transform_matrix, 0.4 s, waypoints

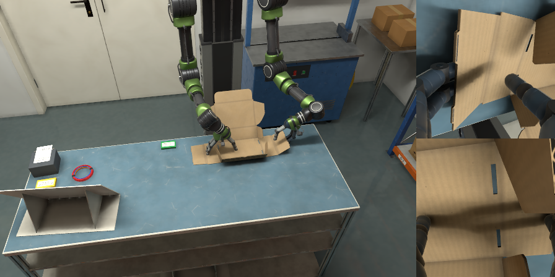R 461 -96 815, 1 0 -100, -2 -100 0, 126, tips 0 -75 145, 12 76 145, -12 76 145. L 468 217 849, -1 -46 -89, 7 -89 45, 44, tips 0 31 146, 12 -30 147, -12 -31 147. Base. Camera 1649 -311 2055, -72 9 -69, 15 99 -3
right matrix: 1.000 -0.024 0.006 0.461 -0.024 -1.000 0.003 -0.096 0.005 -0.003 -1.000 0.815; gripper: 0.126; thumb: 0.000 -0.075 0.145; index: 0.012 0.076 0.145; middle: -0.012 0.076 0.145
left matrix: 0.997 0.072 -0.011 0.468 0.059 -0.888 -0.456 0.217 -0.042 0.454 -0.890 0.849; gripper: 0.044; thumb: 0.000 0.031 0.146; index: 0.012 -0.030 0.147; middle: -0.012 -0.031 0.147
base: 0.000 0.000 0.000

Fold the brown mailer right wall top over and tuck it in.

right matrix: 1.000 -0.014 -0.002 0.459 -0.014 -1.000 0.001 -0.096 -0.002 -0.001 -1.000 0.805; gripper: 0.119; thumb: 0.000 -0.071 0.147; index: 0.012 0.071 0.148; middle: -0.012 0.070 0.148
left matrix: 0.997 0.073 -0.010 0.468 0.060 -0.887 -0.458 0.187 -0.043 0.456 -0.889 0.834; index: 0.012 -0.029 0.147; middle: -0.012 -0.029 0.146
